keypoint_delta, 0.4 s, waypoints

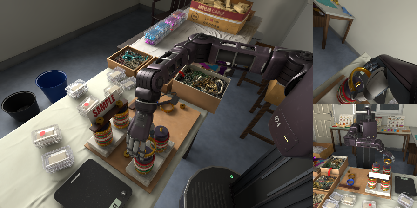R 6 499 285, 12 99 -6, -35 -2 -94, 67, tips 16 1 104, 18 85 105, 2 78 105, -11 85 102, -23 85 87. Base. Camera 693, 6 73 68, 100 -8 0

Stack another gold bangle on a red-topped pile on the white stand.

R499530500495500487506501515t499514500i500500500m501486498r500500500l500500500 B500500500
